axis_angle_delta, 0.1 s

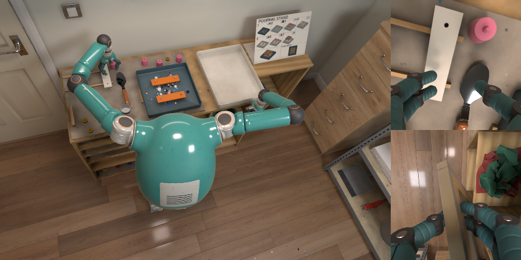R 302 -528 -14, 1 0 -100, 96 27 1, 9, tips 0 -13 144, 12 13 145, -12 12 146. L 597 329 92, -1 -1 -100, 39 -92 0, 52, tips 0 35 145, 12 -34 147, -12 -34 146. Base. Camera -519 127 1476, 44 -17 -88, -12 -98 13

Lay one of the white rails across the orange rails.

right position: 0.0 0.0 0.0; rotation: -0.90 -0.44 0.03 0.1; gripper: 0.0; thumb: 0.0 1.9 -0.9; index: 0.0 -1.9 -0.9; middle: 0.0 -1.4 -0.6
left position: 0.5 3.3 -0.6; rotation: 0.04 -0.02 -1.00 10.0; gripper: 5.2; thumb: 0.0 0.0 0.0; index: 0.0 0.0 0.0; middle: 0.0 0.1 0.0
base: 0.0 0.0 0.0
